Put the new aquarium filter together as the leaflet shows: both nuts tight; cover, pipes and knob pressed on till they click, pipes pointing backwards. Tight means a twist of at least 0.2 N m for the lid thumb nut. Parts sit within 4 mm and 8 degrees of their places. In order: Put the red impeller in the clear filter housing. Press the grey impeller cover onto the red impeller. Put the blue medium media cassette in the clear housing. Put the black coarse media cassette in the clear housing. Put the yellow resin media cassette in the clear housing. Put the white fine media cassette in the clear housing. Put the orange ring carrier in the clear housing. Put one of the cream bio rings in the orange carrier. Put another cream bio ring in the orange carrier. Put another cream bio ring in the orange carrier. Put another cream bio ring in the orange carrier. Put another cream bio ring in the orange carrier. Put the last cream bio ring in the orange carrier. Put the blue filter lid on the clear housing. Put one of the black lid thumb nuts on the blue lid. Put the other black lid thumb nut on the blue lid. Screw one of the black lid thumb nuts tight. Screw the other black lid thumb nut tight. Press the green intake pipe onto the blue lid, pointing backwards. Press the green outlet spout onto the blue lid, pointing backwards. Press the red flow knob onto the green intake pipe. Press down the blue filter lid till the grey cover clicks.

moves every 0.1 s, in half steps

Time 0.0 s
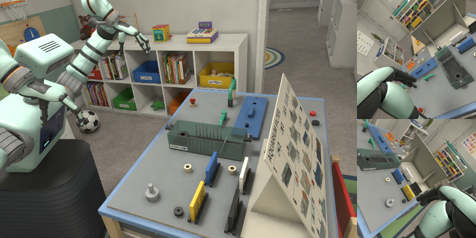C532 R420576379500600500600500492081t513490603i518589604m503590605e364575329 L451566474500600500400500508081t513510603i518411604m503410605e411556540

R499496502 L497498503
R513502506 L510504513500502500500
R539508512 L530512530500506500500
R564528520 L550532547500510500500
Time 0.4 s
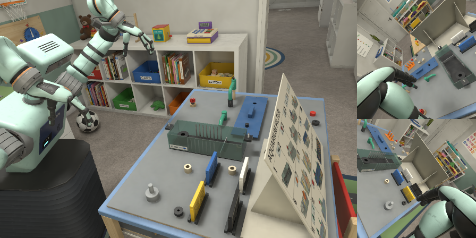C532 R427578381499600500600501492081t513490603i518589604m503590605e367574330 L456569478500600500401500511081t513510603i518411604m503410605e413559543

R585556527 L565558562500514500500
R577564523 L571574567500516500500
R552556515500500497500 L568578565498514499500
R525536508 L553568552500512497500
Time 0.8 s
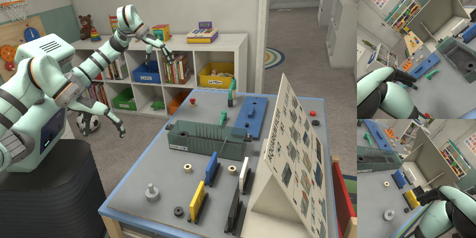C532 R442592385499600500600501492081t513490603i518589604m503590605e375575332 L472586492500600500402500522081t513510603i518411604m503410605e416575554

R505512504 L533556535501508498500
L516536518
L505512507
L499500502500500500500
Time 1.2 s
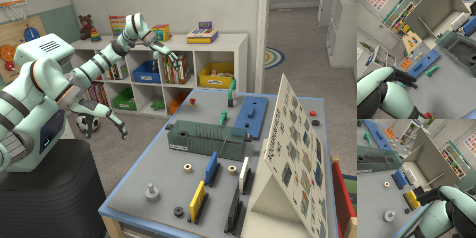C532 R442592385500600500600500492081t513490603i518589604m503590605e375576332 L475592496500600500403500524081t513510603i518411604m503410605e416581558

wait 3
R497496500
R496494502 L497494500
hold
R497494500
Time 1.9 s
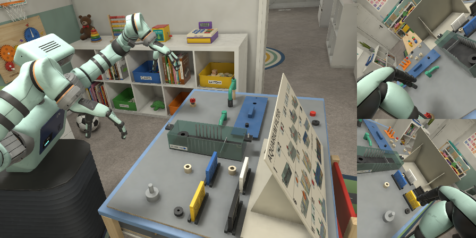C532 R442592385500600500600500492081t513490603i518589604m503590605e375576332 L475592496500600500403500524081t513510603i518411604m503410605e416581558

R497496500 L497496500
hold
L497498500
R499500502 L499500502
Re503492500 L499500502e500496500
Re494478498 Le493486502
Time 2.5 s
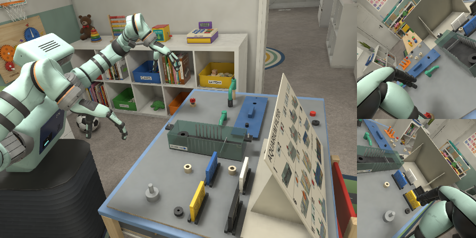C532 R442592385500600500600500492081t513490603i518589604m503590605e375575332 L475593496500600500403500524081t513510603i518411604m503410605e416581558

Re487464500 Le490478502
Re487464500 Le490480502
Re490464499 Le492478501
R500500500e492468501 L500500500e493480499
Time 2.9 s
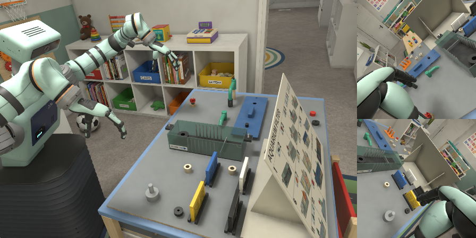C532 R442592385500600500600500492081t513490603i518589604m503590605e371567331 L475592496500600500403500524081t513510603i518411604m503410605e413575559

R498496499e494474501 L497498500e493484499
Re499486502 L497496500e498492499
Le500494497
L499498502
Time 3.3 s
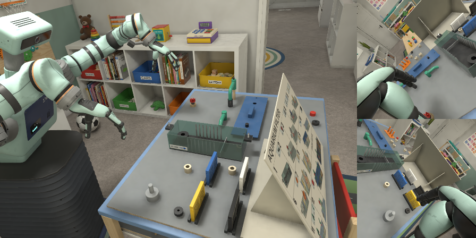C532 R442592385500600500600500492081t513490603i518589604m503590605e370563331 L475592496500600500403500524081t513510603i518411604m503410605e412572559

hold
hold
L497494500
hold
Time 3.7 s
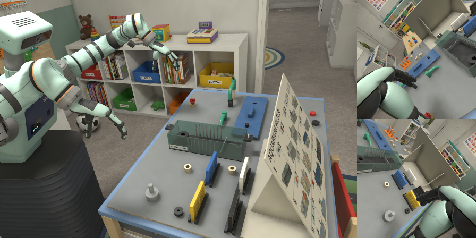C532 R442592385500600500600500492081t513490603i518589604m503590605e369563331 L475592496500600500403500524081t513510603i518411604m503410605e411572559

Li499500500m500506500
Li498500500m500528495
Li496500500m501547477
Li496500500m502544463
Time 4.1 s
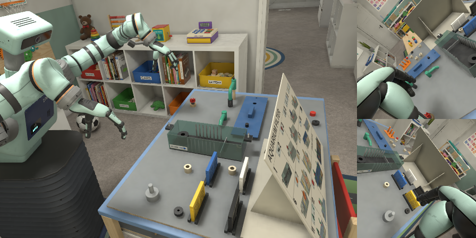C532 R442592385500600500600500492081t513490603i518589604m503590605e369562331 L475592496500600500403500524068t513510603i515411604m502448593e411572559

Lm503525466
hold
Lm500502493
Lm500501495
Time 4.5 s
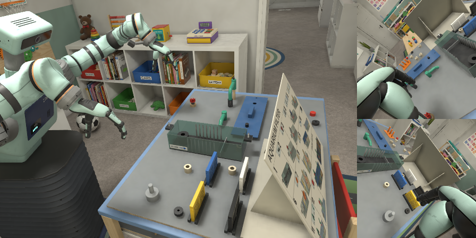C532 R442592385500600500600500492081t513490603i518589604m503590605e369562331 L475592496500600500403500524060t513511603i513412604m505463566e411572559

L500498503t500498501i500503501
L511508515500504500500t500492501i500509501
L527522527500508500500t500488501i500512501m500500499
L542548540500510500500t500488501i500510500
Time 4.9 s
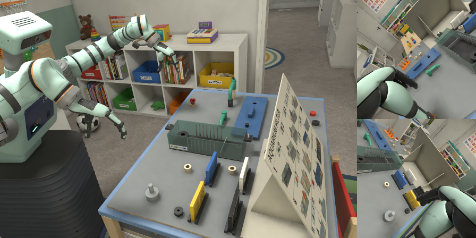C532 R442592385500600500600500492081t513490603i518589604m503590605e369562331 L478595499500600500404500527050t513505604i513421607m505464562e411574560

L554570548498510499500
L554580551498510499500t500494499i500506499
L553582549500512500500t500497498i500510499
L551582548501512498500t500493499i500511500
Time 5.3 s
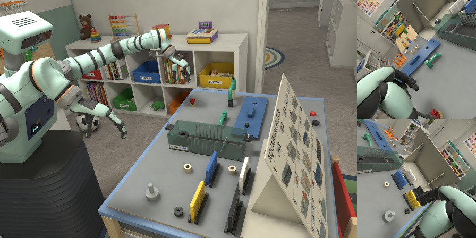C532 R442592385500600500600500492081t513490603i518589604m503590605e369563331 L491612509499600500407499536035t513495605i513431605m505464562e412585562

L548582543500510497500t500490500i500505500
L534566531500506497500t500499500
L520548519501504498500t501490499i501512498m500500499
L508524509t499500500i500502500m500499500
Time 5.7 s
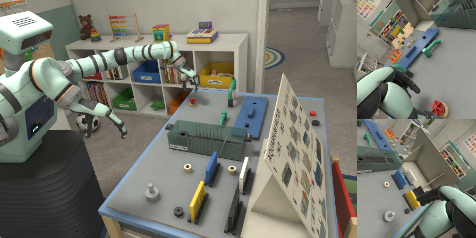C532 R442592385500600500600500492081t513490603i518589604m503590605e369562331 L499628517500600500409500541021t513486604i514441605m505464562e414594561

Lt499496500
Lt499498500i499495501m500500501
hold
L497502500
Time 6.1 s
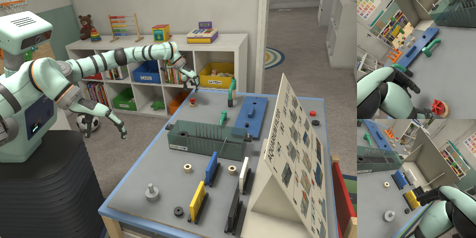C532 R442592385500600500600500492081t513490603i518589604m503590605e369562331 L499629517500600500409500541021t512484604i513438606m505463563e414594561

L497526500500496500500
L497550500500492500500
L497552500
L497542500
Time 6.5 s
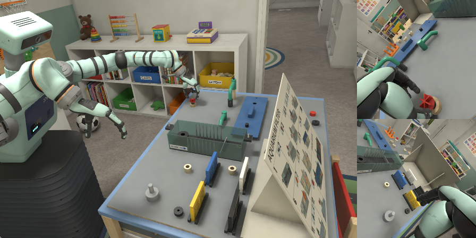C532 R442592385500600500600500492081t513490603i518589604m503590605e369562331 L499638517500600500407500538020t512483604i513438606m505463563e413598561

L497522500
hold
hold
Lt500497500i500504500
Lt500495500i500506500
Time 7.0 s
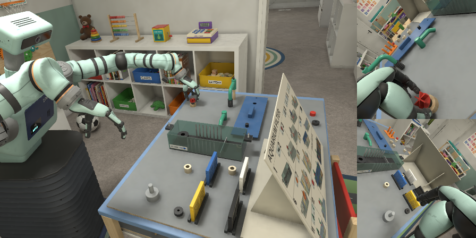C532 R442592385500600500600500492081t513490603i518589604m503590605e369562331 L499641517500600500407500538018t513482604i513439606m505463563e413600561

Li500506500
Lt500496500i500506500
Lt500496500i500506500
Lt500496500i500507500
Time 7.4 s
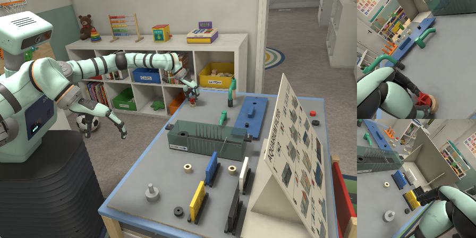C532 R442592385500600500600500492081t513490603i518589604m503590605e369562331 L499641517500600500407500538011t513478604i513445606m505463563e413600561

Lt500496500i500501499
L497498500t500496500
Lt500496500
Lt500495500
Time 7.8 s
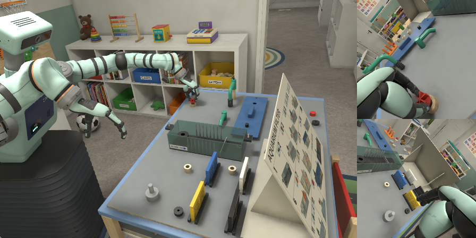C532 R442592385500600500600500492081t513490603i518589604m503590605e369562331 L499641517500600500407500538006t513474605i513446605m505463563e413600561

Lt500495500i500499500
Lt500495500
Lt500498499i500501500
Lt501494498i501505499m500500498
Lt501490496i501510497m500500497
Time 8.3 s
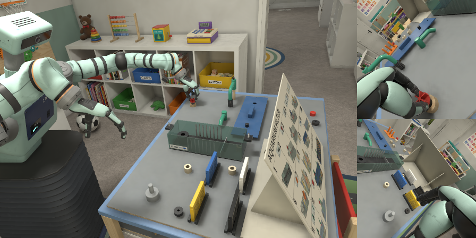C532 R442592385500600500600500492081t513490603i518589604m503590605e369562331 L499641517500600500407500538004t513471604i513446605m505463562e413600561

Lt501489496
Li501510497m500500497
L497496500m500500497
L497490500
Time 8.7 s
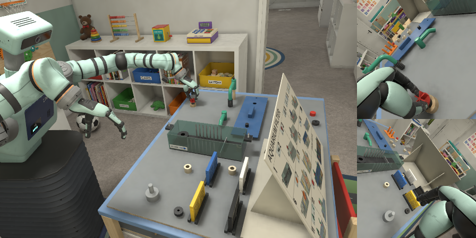C532 R442592385500600500600500492081t513490603i518589604m503590605e369562331 L499641517500600500407500538003t513470604i513446605m506463558e413600561

L491470495498504499500m500500497
L477452486498508499500
L446444468500520500500
L419442450500532500500m500500498
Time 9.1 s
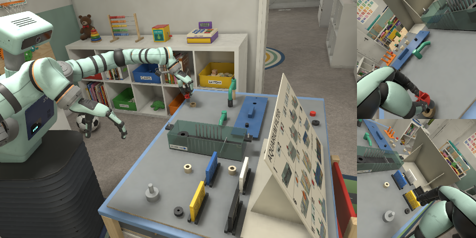C532 R442592385500600500600500492081t513490603i518589604m503590605e369562331 L491631512501600500412501548003t513470604i513446605m506463556e411596564

L407444443500538500500
L404450440500538503500
L404456438500538503500m500499498
L407462440499538502500
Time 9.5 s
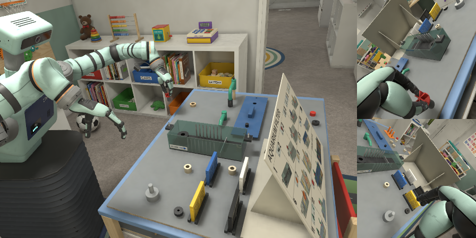C532 R442592385500600500600500492081t513490603i518589604m503590605e369562331 L471621499501600500429501571003t513470604i513446605m506463554e406591569

L424478454499532502500e496488505
L446492468500524503500e499492502
L470498483e503498497
L490496494499504502500e503500497
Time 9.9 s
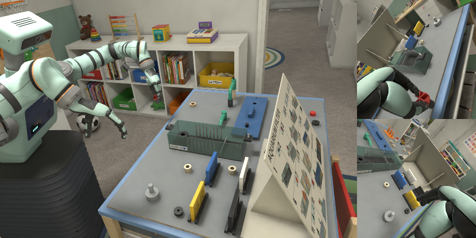C532 R442592385500600500600500492081t513490603i518589604m503590605e369562331 L461620493501600500440500580004t513470604i513446605m506462553e405588570

Le504508498
hold
hold
hold
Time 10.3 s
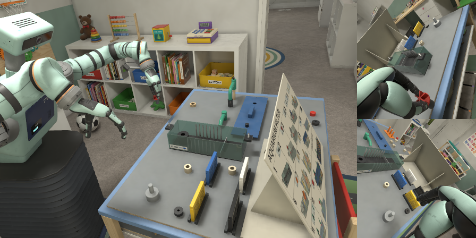C532 R442592385500600500600500492081t513490603i518589604m503590605e370563331 L461620493500600500440500580004t513470604i513446605m506462553e405589570

B505504495
B513510485
B522517475
B530523467
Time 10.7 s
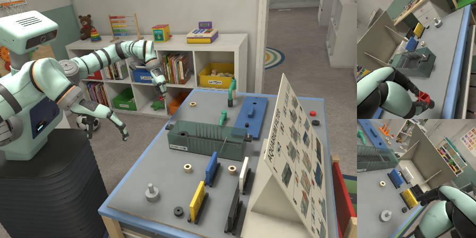C532 R444592382500600500599500487081t513490603i518589604m503590605e370563333 L470620489501600500445500583004t513470604i513446605m506462553e416589570

B537528459
B543532452
B548535447
B551536444
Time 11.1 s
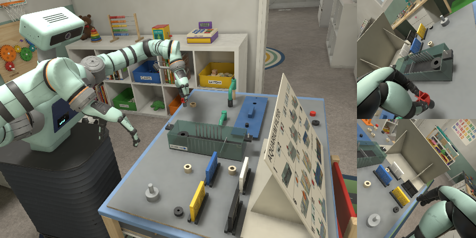C532 R452592378500600500597500474081t513490603i518589604m503590605e371563338 L491620480500600500456500590004t513470604i513446605m506462553e451589566

B553537442
B552538442
L497496500 B549536445
B545533450
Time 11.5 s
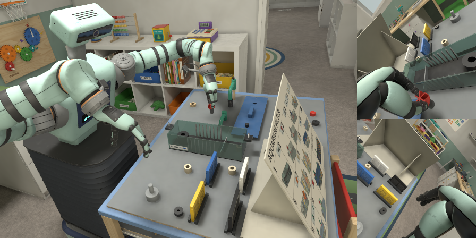C532 R462592368500600500590500456081t513490603i518589604m503590605e374563344 L520620461500600500475500597004t513470604i513446605m506462553e492589555

B540529457
B532524464
B524518473
B516512483
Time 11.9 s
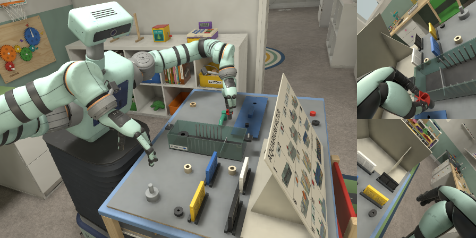C532 R466592362500600500585500447081t513490603i518589604m503590605e376563348 L533620448500600500485500599004t513470604i513446605m506462553e518588544

B507506492
hold
hold
hold
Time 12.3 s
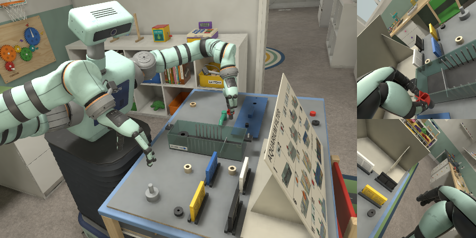C532 R465591362500600500584500446081t513490603i518589604m503590605e376563348 L533619448500600500485500599004t513470604i513446605m506462553e521588542

hold
hold
hold
hold
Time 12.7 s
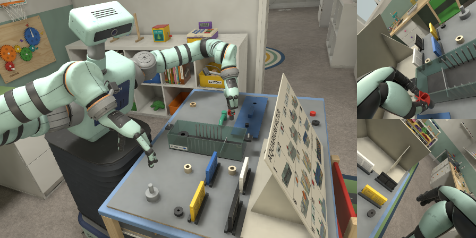C532 R466592361500600500584500446081t513490603i518589604m503590605e377563348 L534620447500600500485500599004t513470604i513446605m506462553e521589542

L473486501500508500500
L444478498500518500500
L416480498500528500500
L393486497500536500500
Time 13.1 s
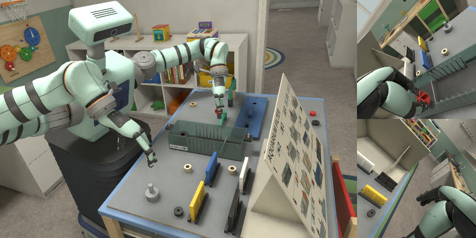C532 R466592362500600500584500446081t513490603i518589604m503590605e377563348 L520617447501600500501500600004t513470604i513446605m506462553e521587542

L380494496500540500500
L380504496502540501500
L386522496502538501500
L399540496500534503500
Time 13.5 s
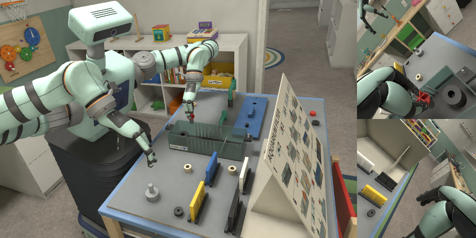C532 R466592361500600500584500446081t513490603i518589604m503590605e377563348 L495620446501600500530499595004t513470604i513446605m506462553e522589537

L433548499500524503500
L466546500499512502500
L485528503
hold
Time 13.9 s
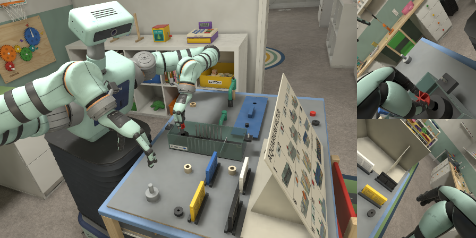C532 R466592362500600500584500446081t513490603i518589604m503590605e377563348 L488629446500600500538500593004t513470604i513446605m506462553e523595534

hold
hold
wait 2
L500498500
hold
